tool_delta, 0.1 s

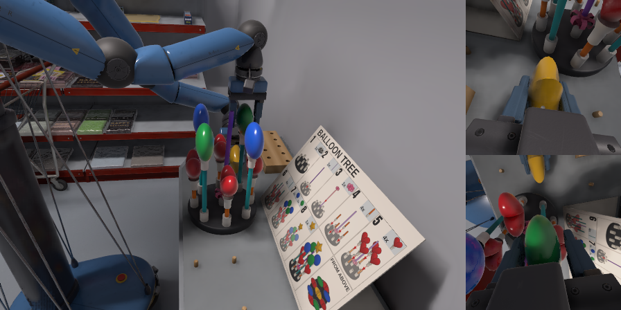R 52 346 733, 0 100 0, 99 0 16, 58. L 40 552 843, 13 58 -81, -99 0 -16, 41. Base. Camera 622, 3 53 85, 100 -6 0

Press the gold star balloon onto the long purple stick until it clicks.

R499500475500501500500 L521501485500500500496 B500500500
